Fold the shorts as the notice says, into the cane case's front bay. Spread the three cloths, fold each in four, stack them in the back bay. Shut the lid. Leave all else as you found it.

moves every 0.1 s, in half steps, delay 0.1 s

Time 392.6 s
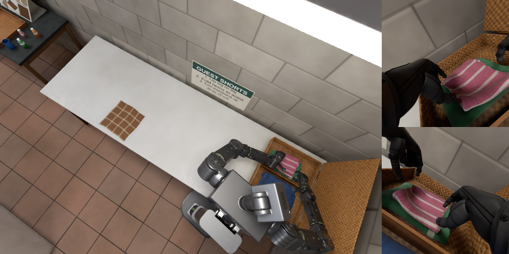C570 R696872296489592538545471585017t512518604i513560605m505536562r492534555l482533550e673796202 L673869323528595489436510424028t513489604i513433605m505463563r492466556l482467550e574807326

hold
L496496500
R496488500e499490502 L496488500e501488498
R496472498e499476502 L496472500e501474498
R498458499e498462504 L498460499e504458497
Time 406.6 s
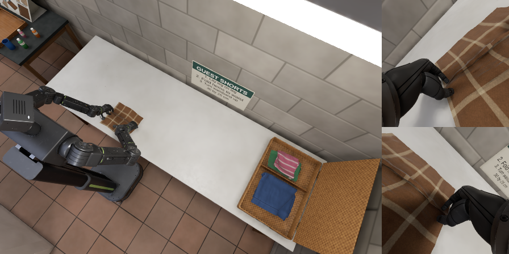C570 R397894391497600502556500583006t512523605i514549606m505536562r492534555l482533550e420811316 L350894423503600498444500417006t513476605i513451605m505464563r492466556l482467550e277804413

Ri500494499 Lt500494500i501505500
Ri501494499 Lt500494500i501505500
Ri501494498 Lt500494499i501505499
Lt500493499i501506498
Rt500505499i500496498 Lt500492499
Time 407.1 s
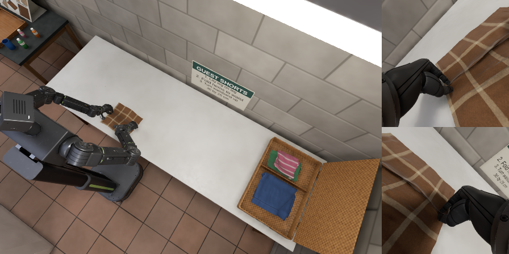C570 R398894391497600502556500583000t513527604i514540605m505536562r492534555l482533550e420811316 L351894423503600498444500417000t513471605i514456606m505464563r492466556l482467550e277804413

Rt502517495i503485493m500500498r500500498l500500499 Lt500493498i500506498
Rt503528488i505475485m500500497l501500498 Lt502481492i503519491m500500498r500500498l500500499
Rt504530485i506472481r500500497 Lt504470484i506530482m500500497l500500498
Rt504531484i507471480m500500497l501501498 Lt504467481i507532479r500500497l501500498
Rt504531484m500500497r500500498l501500498 Lt504467482i507532479m500500497l501500498
Rr500500498l500500498 Lm500500497r500500498l501499498
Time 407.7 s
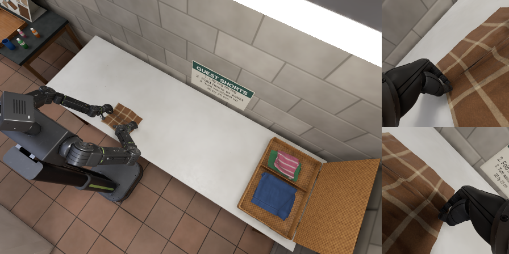C570 R398894391497600502556500583000t512529604i515539604m505536559r492534552l483533548e420811316 L351894423503600498444500417000t513468605i514457605m505463560r492466554l482467548e277804413

Rt505531484m500500497r500500498l500500498 Lr500500498l500500498
Rr500500498l500500498 Lm500500497r500500498l500500498
Ri507470479m500500497r500500498 Lr500500498l500500498
Rr500501498l500501498 Lm500500498r500500498
Rm500501498 Lm500500498r500500498l500499498
Lr500499498
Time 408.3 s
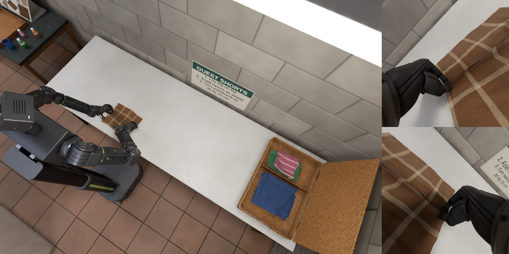C570 R397894391497600502556500583000t512529604i515539604m505536554r492534548l482534544e420811316 L351894423503600499444500417000t513468604i514457605m505463555r492466550l482466544e277804413

Rm500501499r500501499l500501499 Lm500499498
Ll500499499
R500502500 L497504501r499499499
R500490500r499501499 L497492501
R499476502 L499476502r500499499
R501458503t508531484i507472479 L500456504r500499499
R503444504t509530485 L500444504
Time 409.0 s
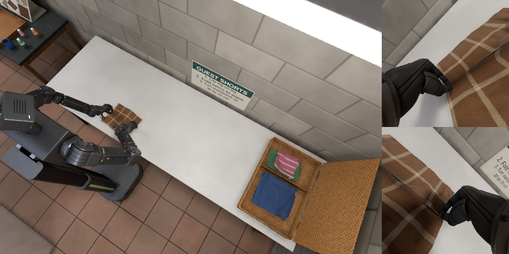C570 R397893391497600502556500583000t508532602i516534602m505538552r491536547l482535543e421811316 L351893423503600498444500417000t513468605i514457605m505462553r491465547l482465543e276804413

R506438505501500498500i506478482 L500438509
R505436512504498497500t507513494i502492494e530476497 L504438511501500498500e488472523
R510438521t506510495i501494496 L509438518504498497500e493472523
R513440527505498498500i502492494 L513440524504498496500
R517440533506498496500i502491492 L515442528506498496500
